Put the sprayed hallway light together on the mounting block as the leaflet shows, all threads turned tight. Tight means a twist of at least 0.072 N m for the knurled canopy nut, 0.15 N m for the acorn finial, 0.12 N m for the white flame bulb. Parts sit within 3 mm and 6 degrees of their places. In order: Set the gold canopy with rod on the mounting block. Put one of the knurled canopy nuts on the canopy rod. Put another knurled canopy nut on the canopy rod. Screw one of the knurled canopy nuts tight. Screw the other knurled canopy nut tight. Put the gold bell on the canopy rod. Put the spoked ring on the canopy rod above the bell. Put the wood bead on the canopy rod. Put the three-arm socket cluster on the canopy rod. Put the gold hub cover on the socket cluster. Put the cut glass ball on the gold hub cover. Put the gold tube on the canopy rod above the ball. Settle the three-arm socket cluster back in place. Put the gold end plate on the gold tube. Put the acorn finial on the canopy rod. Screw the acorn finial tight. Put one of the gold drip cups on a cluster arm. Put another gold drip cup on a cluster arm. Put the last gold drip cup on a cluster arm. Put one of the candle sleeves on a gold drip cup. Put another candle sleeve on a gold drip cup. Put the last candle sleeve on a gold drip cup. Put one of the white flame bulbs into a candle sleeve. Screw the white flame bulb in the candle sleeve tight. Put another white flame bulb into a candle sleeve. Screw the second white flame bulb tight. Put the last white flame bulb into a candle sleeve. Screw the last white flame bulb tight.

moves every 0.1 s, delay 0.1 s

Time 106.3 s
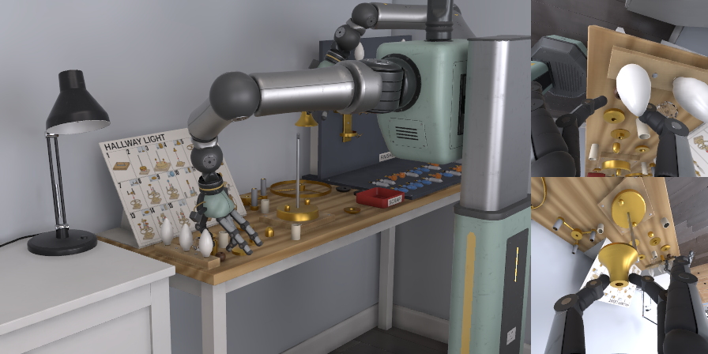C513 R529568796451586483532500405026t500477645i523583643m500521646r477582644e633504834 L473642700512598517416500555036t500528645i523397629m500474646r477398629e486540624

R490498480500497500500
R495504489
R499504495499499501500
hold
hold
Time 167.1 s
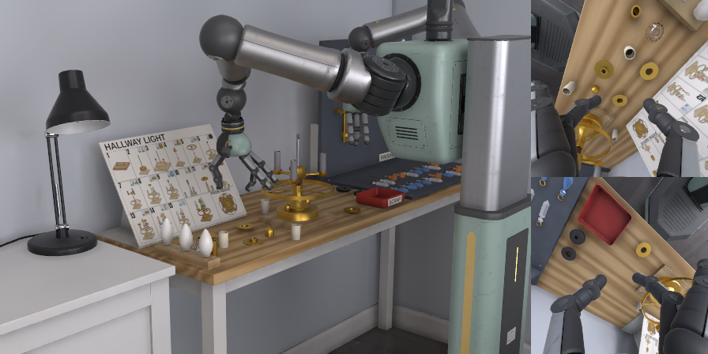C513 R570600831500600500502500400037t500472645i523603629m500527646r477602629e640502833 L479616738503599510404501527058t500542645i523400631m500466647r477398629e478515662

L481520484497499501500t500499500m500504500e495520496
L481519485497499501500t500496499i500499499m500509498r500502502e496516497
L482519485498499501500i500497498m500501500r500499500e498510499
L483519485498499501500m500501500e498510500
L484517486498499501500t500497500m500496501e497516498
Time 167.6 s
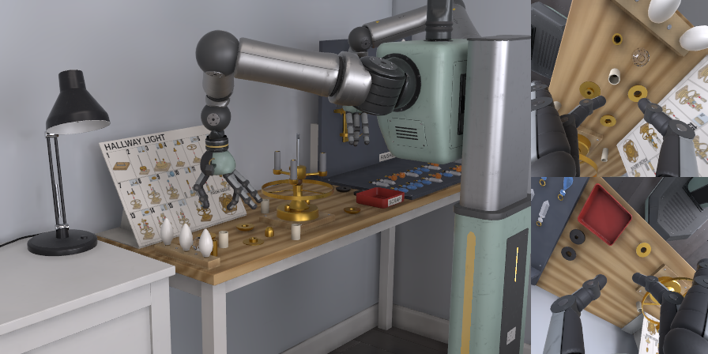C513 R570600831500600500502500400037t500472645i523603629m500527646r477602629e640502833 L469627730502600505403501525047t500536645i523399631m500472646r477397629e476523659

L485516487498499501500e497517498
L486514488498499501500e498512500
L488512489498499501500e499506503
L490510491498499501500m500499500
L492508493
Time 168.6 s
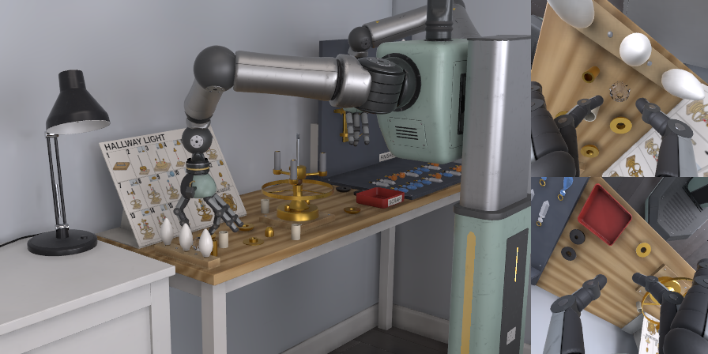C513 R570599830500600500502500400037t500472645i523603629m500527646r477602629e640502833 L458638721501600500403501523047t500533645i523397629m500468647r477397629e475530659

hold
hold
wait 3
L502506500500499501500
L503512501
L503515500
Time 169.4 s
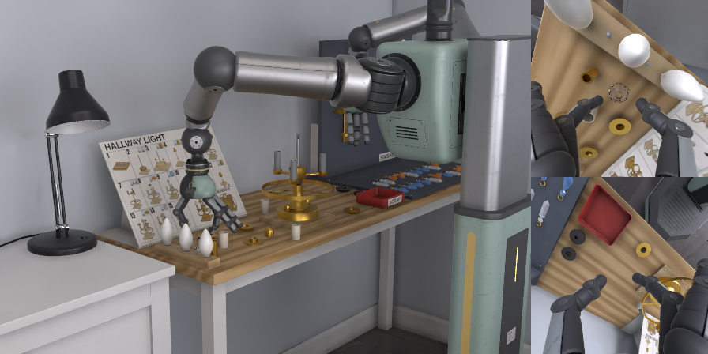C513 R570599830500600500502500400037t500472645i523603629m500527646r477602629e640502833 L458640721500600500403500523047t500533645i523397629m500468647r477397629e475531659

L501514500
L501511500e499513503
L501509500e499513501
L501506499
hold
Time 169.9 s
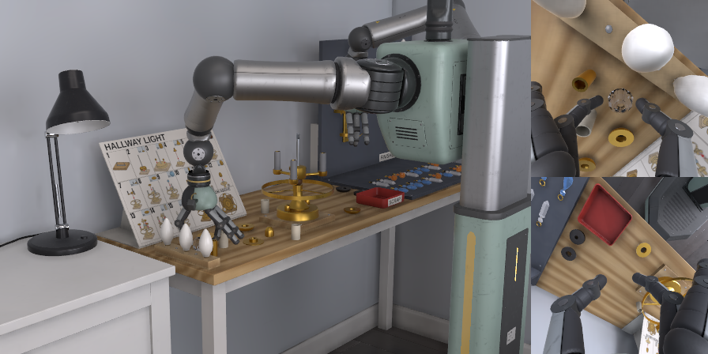C513 R570600830500600500502500400037t500472645i523603629m500527646r477602629e640502833 L458647722500600500403500522047t500533645i523397629m500468647r477397629e475536660

L501500500
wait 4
Lt500497500m500504500
Lt500493500m500505500
Lt500490500m500505500
Lt500495500m500505500
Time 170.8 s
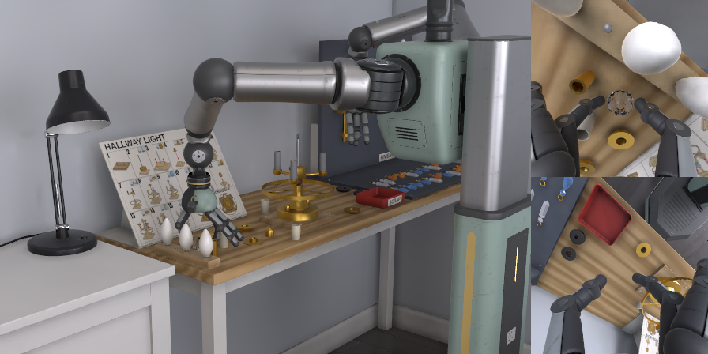C513 R570600830500600500502500400037t500472645i523603629m500527646r477602629e640502833 L458647722500600500403500522040t500530645i523397629m500472647r477397629e475536660

Lt500501500m500501500
Lt500498499i500501501m500507498r500502501
Lt500494498i500505505m500512497r500505504
Lt500490497i500506505m500515495r500506505
Li500506505m500513496r500506505
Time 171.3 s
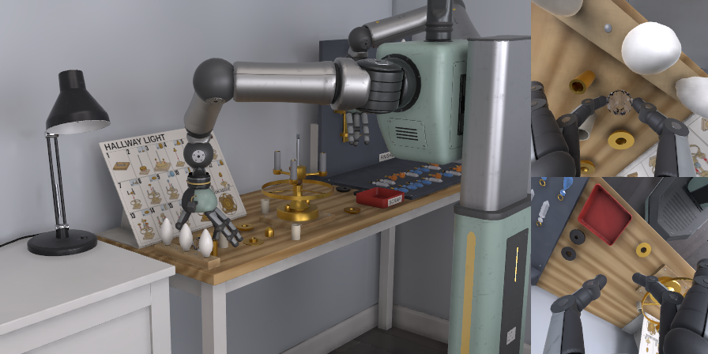C513 R570600830500600500502500400037t500472645i523603629m500527646r477602629e640502833 L458647722500600500403500522035t500528645i523401632m500475646r477401632e475536660

Lt500489497i500506505m500513496r500506505
Li500506505r500506505
Li500507505r500507504
Lr500507504
L501493500r500507504
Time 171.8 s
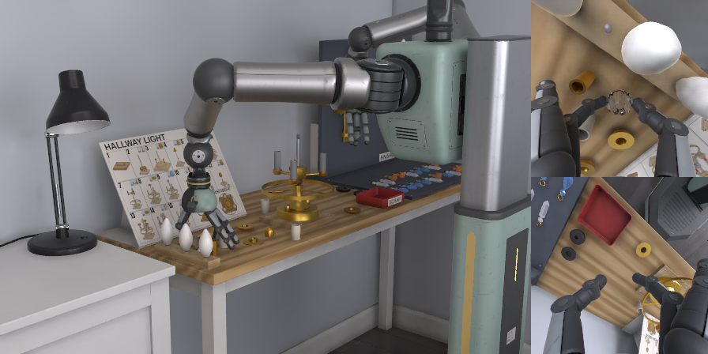C513 R570600830500600500502500400037t500472645i523603629m500527646r477602629e640502833 L458647722500600500403500522034t500527644i523410639m500475646r477411639e475536660

L503483501i500503502r500507504
L509473508500501500500i500504502r500507504
L519467518500503500500r500507503
L528463527500503500500
L535458534500504500500i500504502r500503501
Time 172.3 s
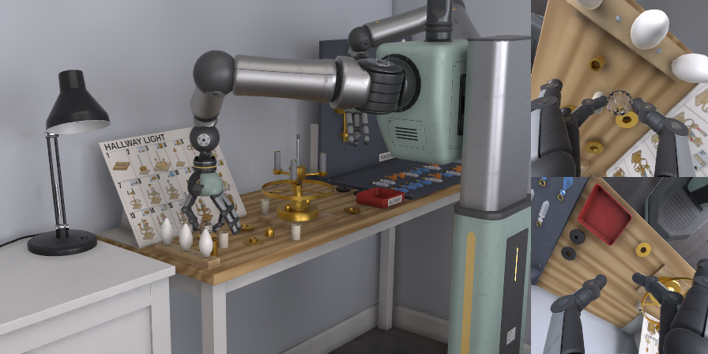C513 R570599830500600500502500400037t500472645i523603629m500527646r477602629e640502833 L465634729500600500403500525034t500527644i523415642m500475646r477421644e475530662

L538455538500504500500e503476531
L539455538500505500500e507466536
L539455538500505499500i500503501m500513497e510464537
L539454537500504499500e515461538
L538455537500504499500i500503501e518463537
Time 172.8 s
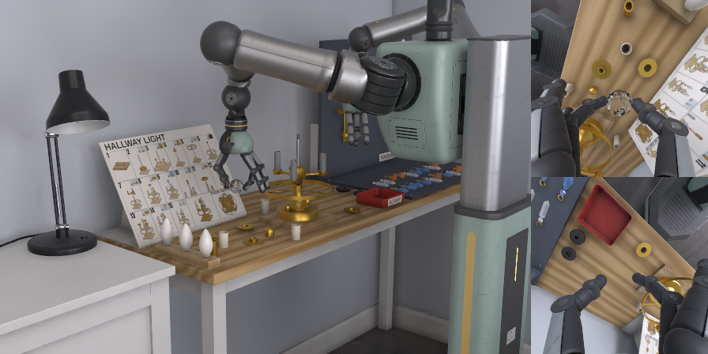C513 R570600831500600500502500400037t500472645i523603629m500527646r477602629e640502833 L486610749500600500406500533034t500527644i523420644m500475646r477422645e479513679

L538455537500505500500e524461537
L539455537500505500500e527464536
L539456536500504500500e527470534
L539457537500504499500e533469534
L540459539500505499500e537471535
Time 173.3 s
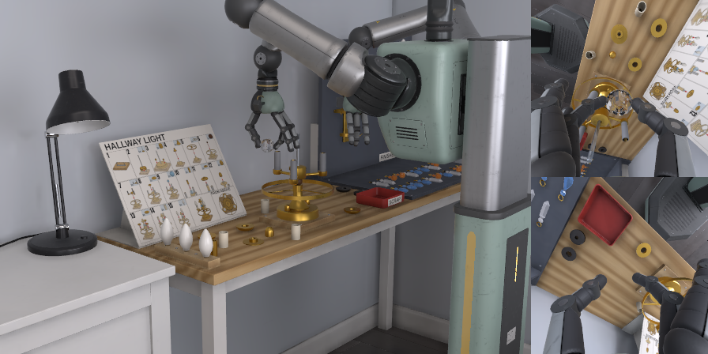C513 R570600831500600500502500400037t500472645i523603629m500527646r477602629e640502833 L506586769500600500409500541034t500527644i523422645m500474646r477422645e494494698

L539466538500505500500e535481535
L537478535501504500500e529491534
L529490528501503499500
L518500517
L509505508500501500500
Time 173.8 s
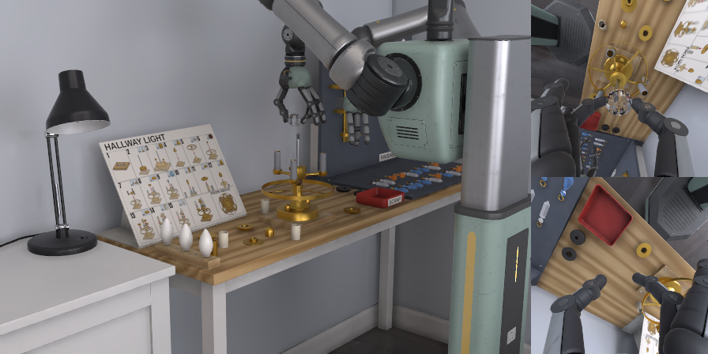C513 R570600831500600499502499400037t500472645i523603629m500527646r477602629e640502833 L523576787501600500412501547034t500526644i523422645m500474646r477422645e508488713

L504504503
L502501501
L501499499501500500500
L501499498
hold
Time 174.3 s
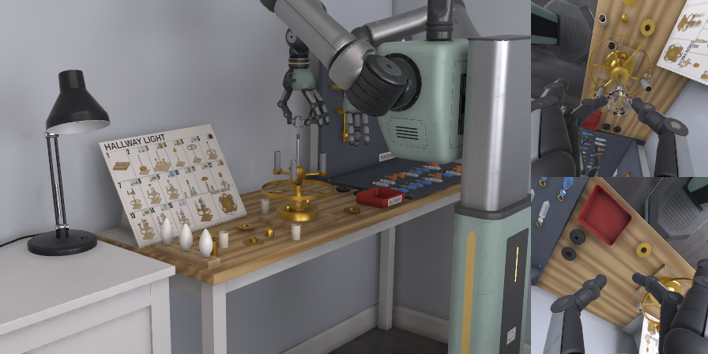C513 R570600831500600499502499400037t500472645i523603629m500527646r477602629e640502833 L525578788500600500412500547034t500526644i523422645m500474646r477422645e509489715

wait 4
L499499498
hold
L500499498
hold
hold
L500505498501500501500
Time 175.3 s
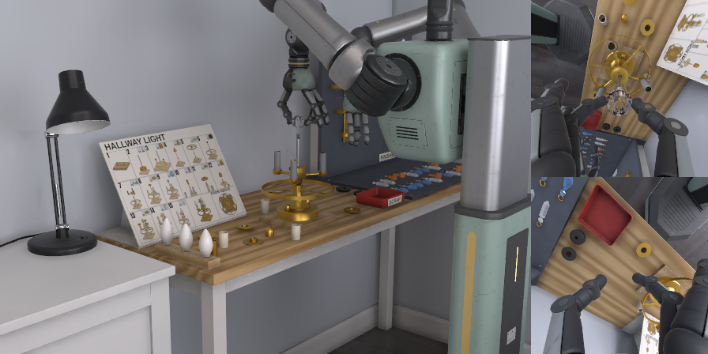C513 R570600831500600499502499400037t500472645i523603629m500527646r477602629e640502833 L525578788500600500412500547034t500526644i523422645m500474646r477422645e509489715

L500511499501500502500
L501512499
L501509499
hold
L500500498
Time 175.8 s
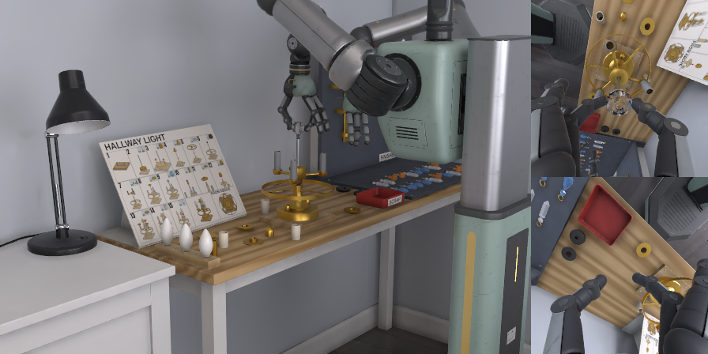C513 R570600831500600499502499400037t500472645i523603629m500527646r477602629e640502833 L525582788499600501412498547034t500526644i523422645m500474646r477422645e508491716

hold
L500499498
hold
hold
L500508498
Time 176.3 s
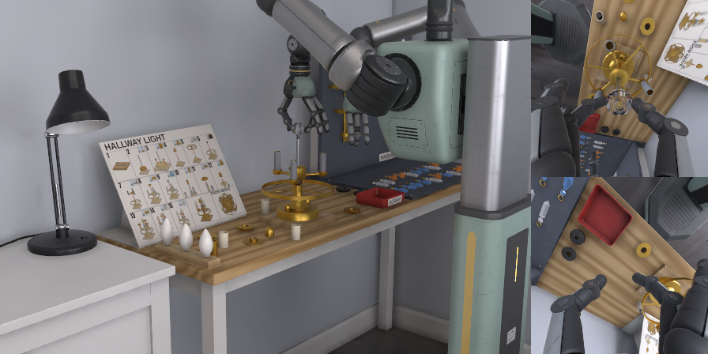C513 R570600831500600499502499400037t500472645i523603629m500527646r477602629e640502833 L525583788499600501412498547034t500527644i523422645m500474646r477422645e508491716

L500518498
L500525498
L500527498
L501530498
L501529498e497515508
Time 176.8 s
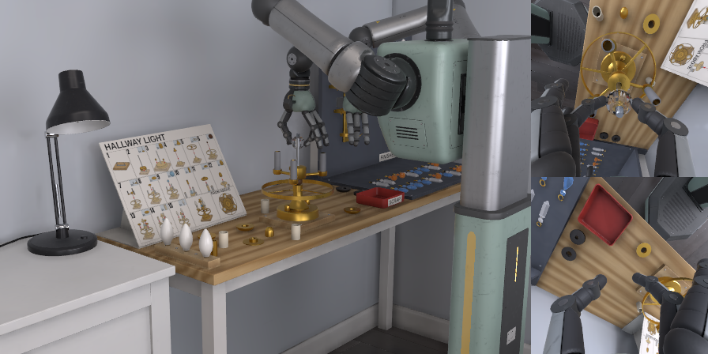C513 R570600831500600499502499400037t500472645i523603629m500527646r477602629e640502833 L525596788499600501412498547034t500527644i523422645m500475646r477422645e505499719

L501524499
L500517499
L500510498
L500507498
hold
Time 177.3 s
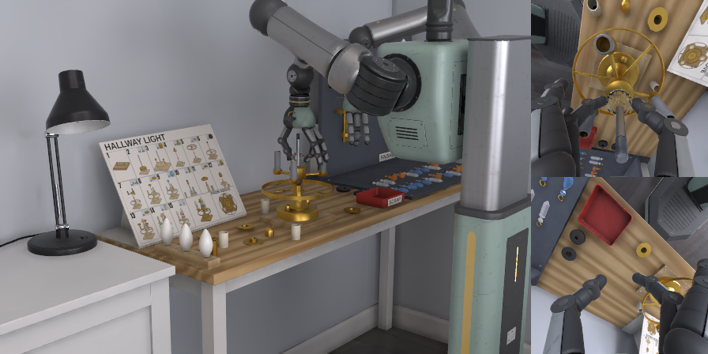C513 R570600831500600499502499400037t500472645i523603629m500527646r477602629e640502833 L525605788499600501412498547034t500527644i523422645m500475646r477422645e504503721

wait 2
Lt500495499m500507498
Lt500499500m500501500
L500498499t500501500m500499500
L500497498
L500491498t500501500m500499500
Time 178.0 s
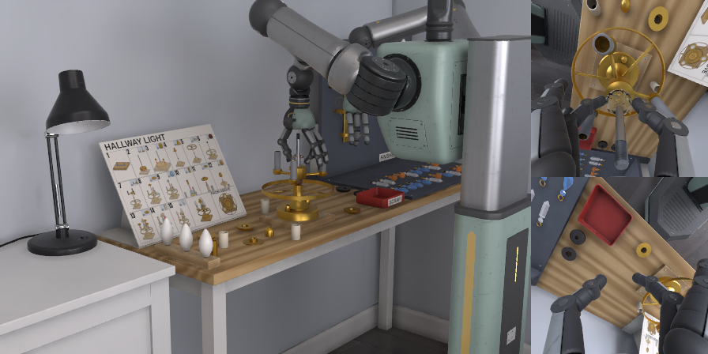C513 R570600831500600499502499400037t500472645i523603629m500527646r477602629e640502833 L525605788499600501412498547038t500528645i523422645m500472647r477422645e504503721

L500483498t500501500i500498499r500498499
L500475499t500505500i500494497m500496500r500494497
L501472499i500487493r500485492
L501476498i500486492r500484490
L500481498i500487491r500485490
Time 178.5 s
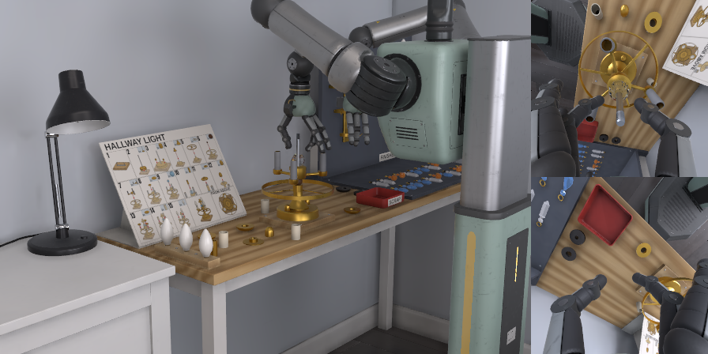C513 R570600831500600499502499400037t500472645i523603629m500527646r477602629e640502833 L525594788499600501412498547045t500532645i523410639m500469647r477409638e505497718

L499490499i500488491
Lr500494495
Li500494496r500496497
hold
L499499498t500499500i500499499m500502500r500498498
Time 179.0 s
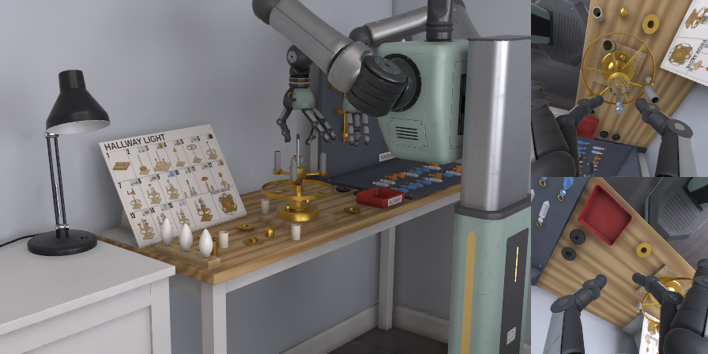C513 R570600831500600499502499400037t500472645i523603629m500527646r477602629e640502833 L524591788499600501412498547047t500533645i523398629m500469647r477399630e506496718

L489500495t500495500m500505500
L475501491t500492500m500505500
L462506481t500496500m500505500e484501481
L455512470t500496500m500505500e478503473
L455518460m500502500e473507466
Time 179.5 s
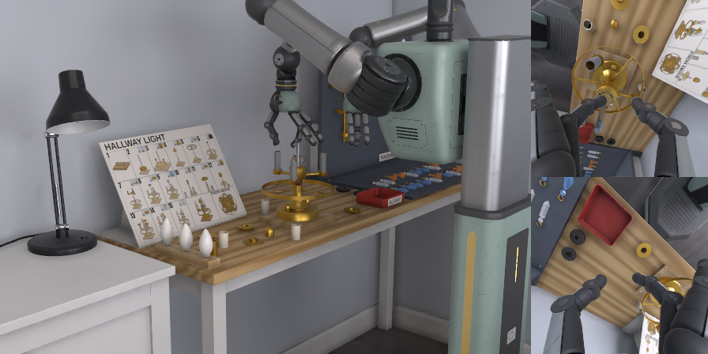C513 R570600831500600499502499400037t500472645i523603629m500527646r477602629e640502833 L510594781499600501412498547035t500527645i523400631m500475647r477398629e499497709

L458525453t500496500i500498498m500505499r500501501e471511462
L464529449t500499500m500501500r500500501
L469530447
L471532445t500497500i500498498m500505499r500501501
L472533445499500499500t500499500i500497497m500501500r500501500e477528455
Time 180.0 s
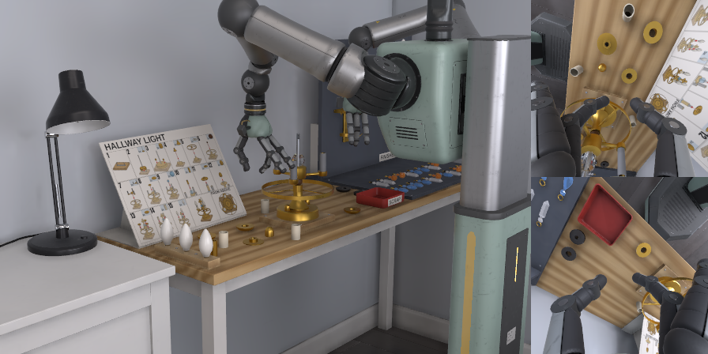C513 R570600831500600499502499400037t500472645i523603629m500527646r477602629e640502833 L492608757499600501412499547030t500525645i523401632m500477646r477397629e487502691

L473533446t500499500i500497497m500503500e478537452
L472533446i500496496m500499500r500499499e484534452
L473532446i500497498m500499500e489535450
L474531447
L477528452i500496497e498530457
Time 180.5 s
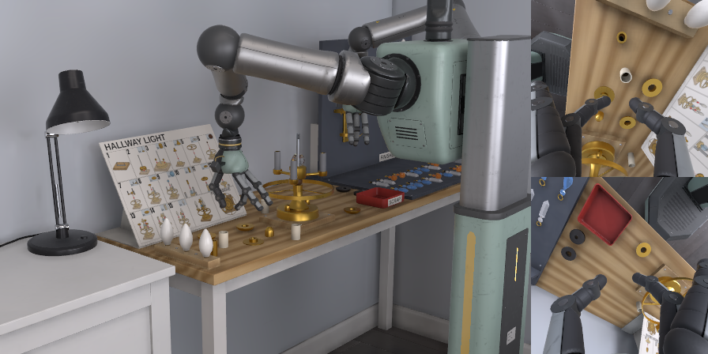C513 R570600831500600499502499400037t500472645i523603629m500527646r477602629e640502833 L477626728500600501412500548027t500524645i523400632m500479646r477398629e477519664

L480523460i500498498e501526466
L486517471e502516477
L491511481499500500500i500499499e502506488
Re498498498 L495505490e501502496
L498502495i500497497
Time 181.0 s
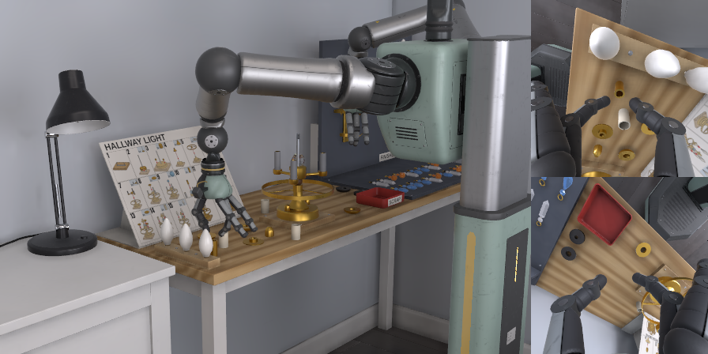C513 R570600830500600499502499400037t500472645i523603629m500527646r477602629e640502833 L468637711501600500412501548027t500523645i523399631m500479646r477398629e477530646

hold
hold
hold
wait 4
L502499501
hold
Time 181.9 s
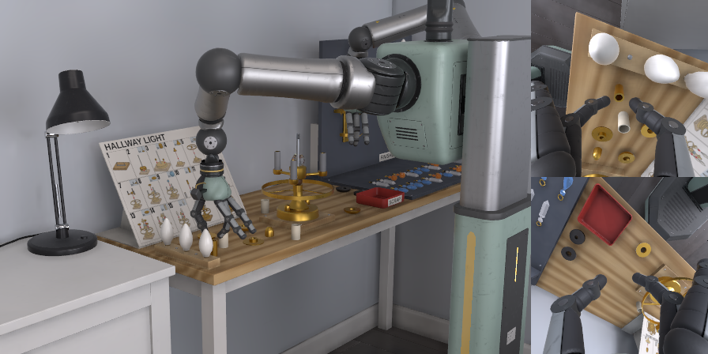C513 R570600830500600500502500400037t500472645i523603629m500527646r477602629e640501833 L468637711501600500412500548027t500523645i523400631m500479646r477398629e477530646

hold
hold
L502506501e498506504
L503514501e498514504
L503516500e498514504
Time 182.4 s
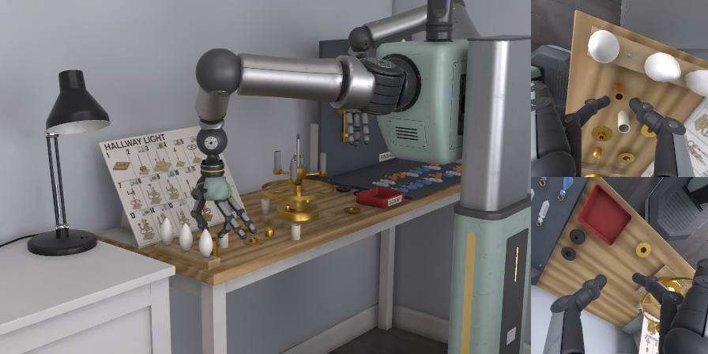C513 R570599830500600500502500400037t500472645i523603629m500527646r477602629e640501833 L468638711500600500412501548027t500523645i523400631m500479646r477398629e477533647

L502512500
L501507500
L501505499
hold
L501499500
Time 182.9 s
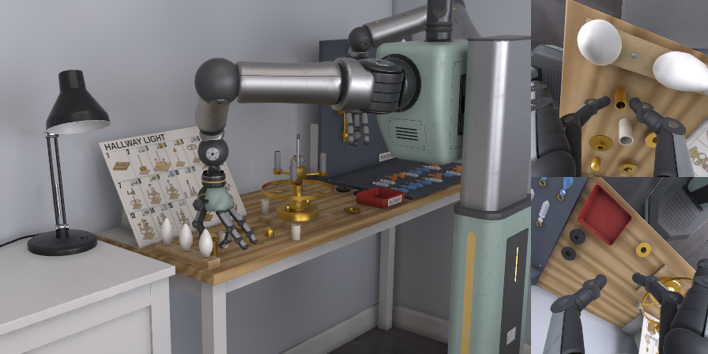C513 R570600830500600500502500400037t500472645i523603629m500527646r477602629e640501833 L469644712501600500412501548027t500523645i523400631m500479646r477398629e477536648

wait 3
Lt500497500i500498498m500503500
L500499499t500494500m500506500
Lt500491500m500504500
Lt500496500m500504500
Lt500496500m500504500
Lt500501500m500504500
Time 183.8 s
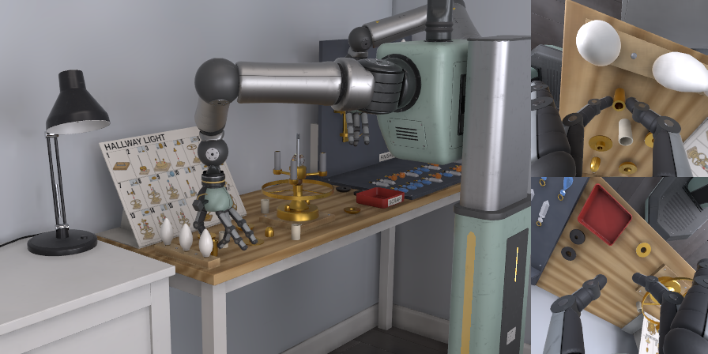C513 R570599830500600500502500400037t500472645i523603629m500527646r477602629e640501833 L469644711501600500412500548016t500517645i523400632m500484646r477398629e477536648

Lt500498499m500503499
Lt500494498i500499499m500508497r500503503
Lt500490496i500503503m500512494r500506505
Li500506505m500512495r500506505
Lt500490497i500507505m500512495r500506505
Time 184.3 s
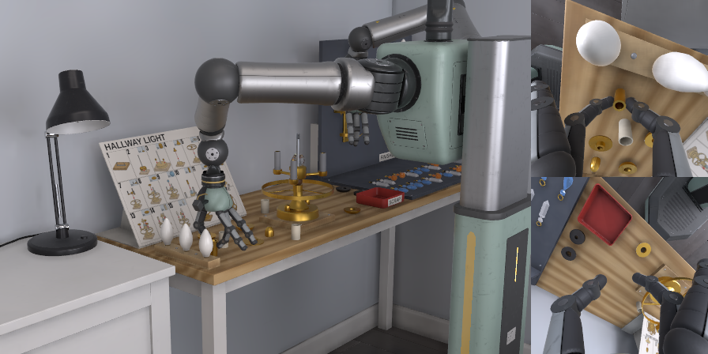C513 R570600830500600500502500400037t500472645i523603629m500527646r477602629e640501833 L469644711501600500412500548013t500516644i523403634m500486646r477401632e477536648

Li500506505r500506505
L501497500t500491497i500505503r500507505
L502488501i500505503m500513495r500507504
L504478504i500505503r500507504
L513472515i500506503r500507504
